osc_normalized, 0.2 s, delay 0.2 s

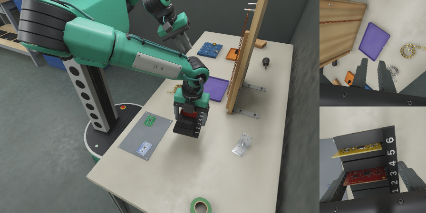R 606 -311 108, 0 0 -100, 100 -1 0, 90. L 526 -86 269, 47 19 -86, -86 -11 -49, 20. Camera 692 -783 645, -28 65 -70, 94 34 -6

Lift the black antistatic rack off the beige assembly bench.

[-0.071, 0.059, 0.082, -0.001, -0.002, -0.155, -0.42, -0.047, -0.078, -0.053, -0.272, -0.262, 0.231, 0.64]
